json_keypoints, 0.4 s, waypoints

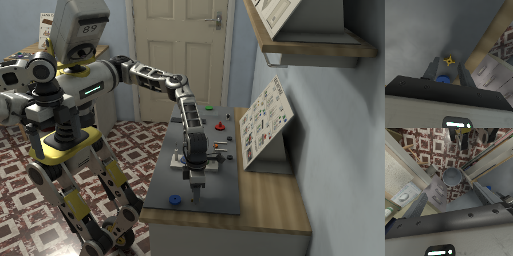R 278 -292 1080, 0 0 -100, 0 100 0, 110. L 540 -5 800, 0 0 -100, 56 -83 0, 46. Base. Camera 922 -746 1539, -41 76 -50, 87 49 2
{"right": {"points": [277.7, -292.3, 1199.6, 277.6, -357.3, 1079.7, 277.8, -227.3, 1079.6]}, "left": {"points": [539.8, -5.7, 919.9, 558.3, -32.4, 799.8, 521.4, 21.9, 800.0]}, "base": [0.0, 0.0, 0.000]}

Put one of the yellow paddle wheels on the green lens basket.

{"left": {"points": [539.7, -5.9, 904.6, 558.4, -32.7, 784.6, 521.6, 21.6, 784.7]}}
